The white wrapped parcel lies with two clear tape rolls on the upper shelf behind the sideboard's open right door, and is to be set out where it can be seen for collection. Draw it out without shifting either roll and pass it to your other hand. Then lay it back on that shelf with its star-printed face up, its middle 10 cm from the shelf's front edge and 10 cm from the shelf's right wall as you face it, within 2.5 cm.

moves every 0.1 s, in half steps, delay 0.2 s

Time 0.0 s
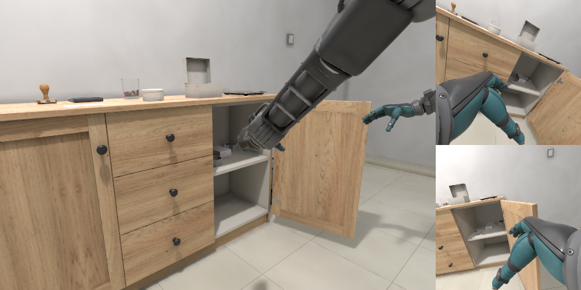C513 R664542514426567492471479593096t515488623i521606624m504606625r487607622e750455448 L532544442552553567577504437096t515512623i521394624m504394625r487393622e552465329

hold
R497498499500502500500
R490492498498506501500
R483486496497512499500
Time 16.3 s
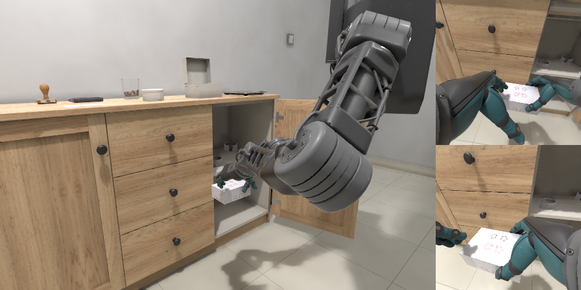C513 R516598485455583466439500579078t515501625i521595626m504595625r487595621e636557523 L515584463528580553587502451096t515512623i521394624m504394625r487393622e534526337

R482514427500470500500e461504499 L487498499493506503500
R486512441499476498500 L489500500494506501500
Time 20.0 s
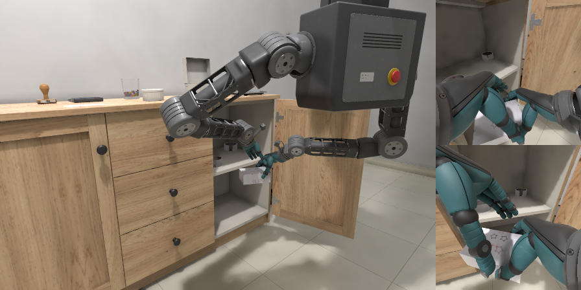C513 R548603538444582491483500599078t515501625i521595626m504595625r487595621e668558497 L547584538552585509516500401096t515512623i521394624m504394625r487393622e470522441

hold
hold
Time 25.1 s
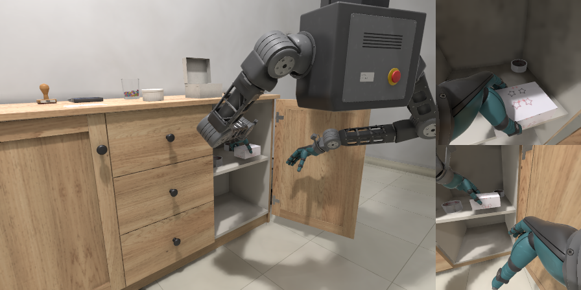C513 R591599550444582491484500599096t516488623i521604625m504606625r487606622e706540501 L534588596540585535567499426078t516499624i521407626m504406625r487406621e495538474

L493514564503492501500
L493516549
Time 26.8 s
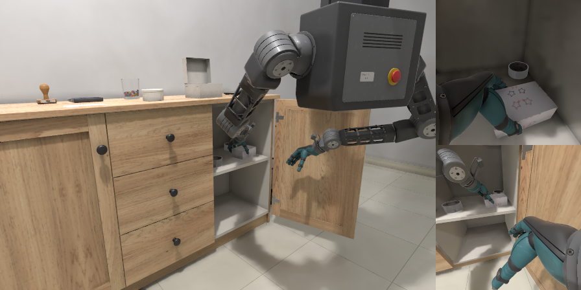C513 R591599550444582491484500599096t516488623i521604625m504606625r487606622e706540501 L532596616536585538572500430078t516499624i521407625m504406625r487406622e512533493

L500512500
L500500500
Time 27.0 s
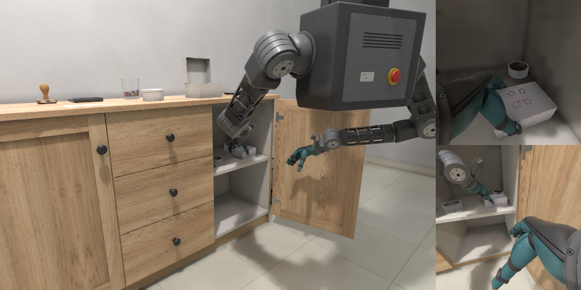C513 R591599550444582491484500599096t516488623i521604625m504606625r487606622e706540501 L532597616537585538572500430078t516499624i521407625m504406625r487406622e513534493

hold
hold
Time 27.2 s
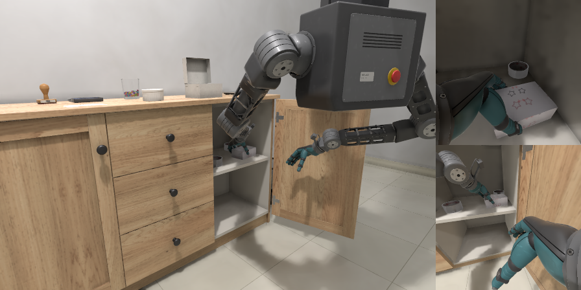C513 R591599550444582491484500599096t516488623i521604625m504606625r487606622e706540501 L531597616537585538572500430078t516499624i521407625m504407625r488407621e513534493

Lt498478500m501506500r501504500
hold
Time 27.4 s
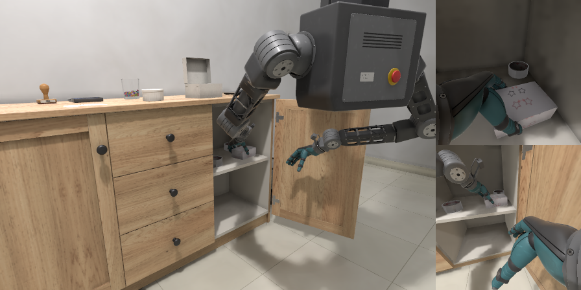C513 R591599550444582491484500599096t516488623i521604625m504606625r487606622e706540501 L531597616537585538572500431078t516499624i521407625m504406625r488407621e513534493

hold
L499498498t499486501i500508501m500504500r500502500
Lt500497500i500502500m500501500r500501500
Lt501501500i500498500m500498500r500499500
L499496498t501503500i500496500m500496500r500496500
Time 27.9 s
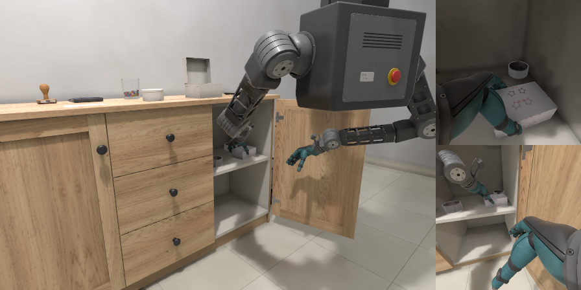C513 R591599550444582491484500599096t516488623i521604625m504606625r487606622e706540501 L532597616537585538572500431078t515500624i521407625m504406625r488406621e513534493

L492482492t500506500i500493500m500493500r500493500
L487466484t500512498i500489499m500489500r500488500
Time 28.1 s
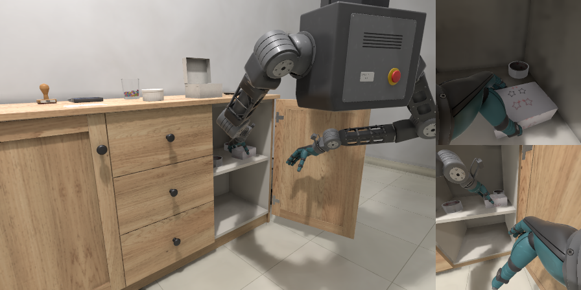C513 R591599550444582491484500599096t516488623i521604625m504606625r487606622e706540501 L531597615536585538572500431081t516502624i521406625m504405625r488406621e513534493

L483450470t499509499i500492499
L489444455r500495500
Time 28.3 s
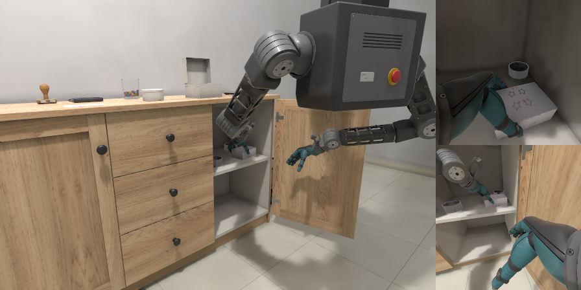C513 R591599550444582491484500599096t516488623i521604625m504606625r487606622e706540501 L531595615536585538572500431087t516504624i521402625m504402625r488402621e511534492

L514456435m500499500
L542476421t500499500e467520442
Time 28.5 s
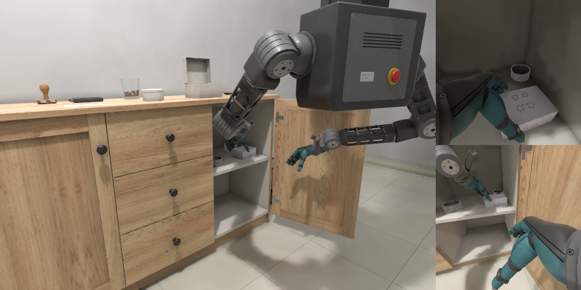C513 R591599550444582491484500599096t516488623i521604625m504606625r487606622e706540501 L529590612536585538572501431096t516512623i521394624m504394625r488394621e507535489

L564494411e480526443
L572500410e489528444
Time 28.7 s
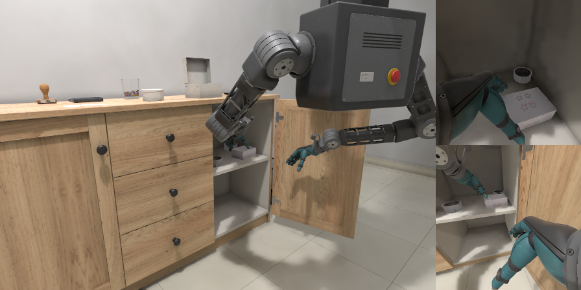C513 R590599550444582491484500599096t516488623i521604625m504606625r487606622e706540502 L529585606536585538572501431096t515513623i521394624m504393625r488393621e502536483

L574502409e499530446
L570500414e503526451
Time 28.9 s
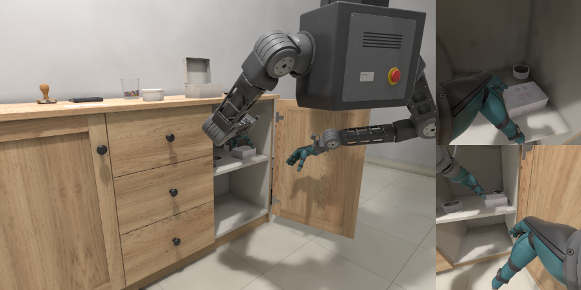C513 R591599550444582491484500599096t516488623i521604625m504606625r487606622e706539501 L536583597536585538572501431096t515512623i521394624m504393625r488393621e499539477

L555502431e503520462
L540502452e504514474
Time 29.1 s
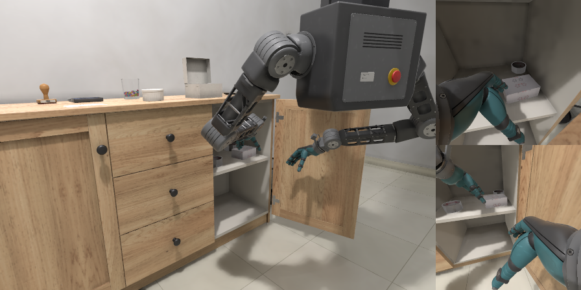C513 R591599550444582491484500599096t516488623i521604625m504606625r487606622e706540502 L543584587536585538572501431096t515512623i521394624m504393625r488393621e499542471

L520500476e503506488
L508500492e500502496
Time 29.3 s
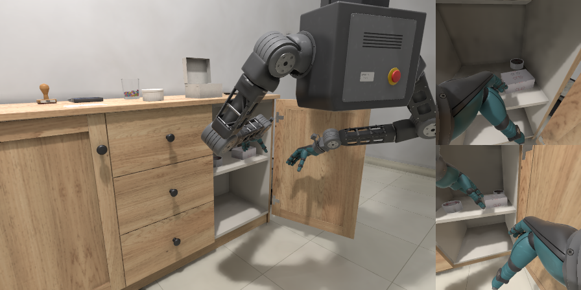C513 R591599550444582491484500599096t516488623i521604625m504606625r487606622e706540502 L549584579536585538572501431096t515512623i521394624m504393625r488393621e499544467

hold
hold
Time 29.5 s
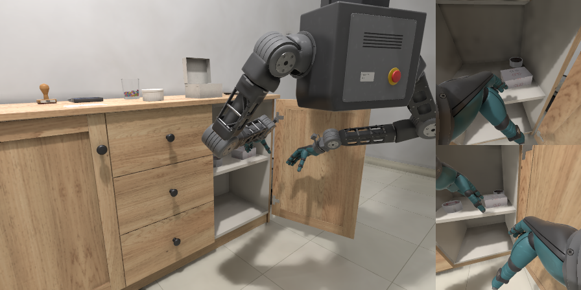C513 R591599550444582491484500599096t516488623i521604625m504606625r487606622e706540501 L552584576536585538572501431096t515512623i521394624m504393625r488393621e500545465

hold
hold
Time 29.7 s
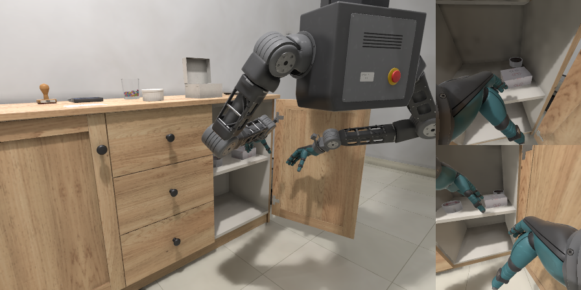C513 R591599550444582491484500599096t516488623i521604625m504606625r487606622e706540501 L552584576536585538572501431096t515512623i521394624m504393625r488393621e500545465

hold
hold
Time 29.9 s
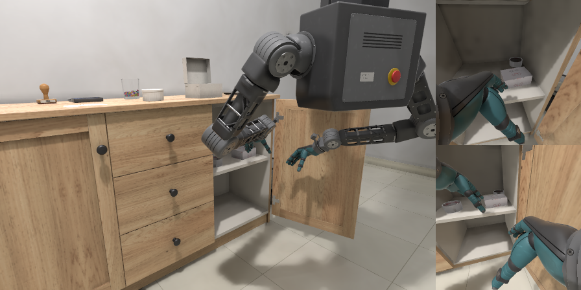C513 R591599550444582491484500599096t516488623i521604625m504606625r487606622e706540501 L552584576536585538572500431096t515512623i521394624m504393625r488393621e500545465

hold
hold
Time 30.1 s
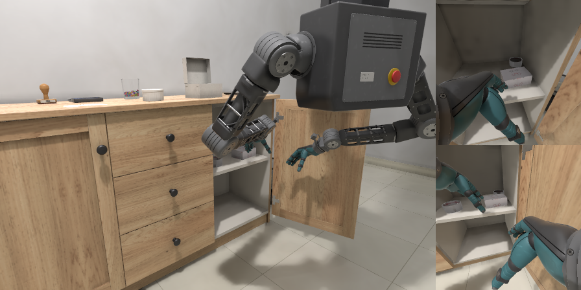C513 R591599550444582491484500599096t516488623i521604625m504606625r487606622e706540501 L552584576536585538572500430096t515512623i521394624m504393625r488393621e500545465

hold
hold
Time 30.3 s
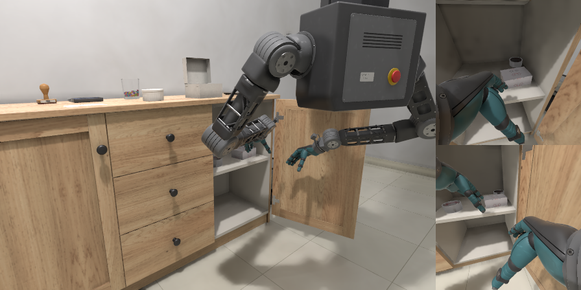C513 R591599550444582491484500599096t516488623i521604625m504606625r487606622e706540501 L552584576536585538572500430096t515512623i521394624m504393625r488393621e500545465

hold
hold
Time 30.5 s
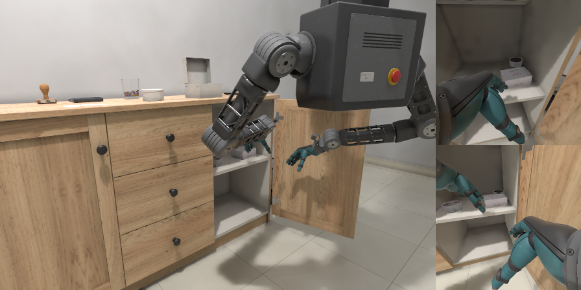C513 R591599550444582491484500599096t516488623i521604625m504606625r487606622e706540501 L552584576536585538572500430096t515512623i521394624m504393625r488393621e500545465

hold
hold
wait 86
done
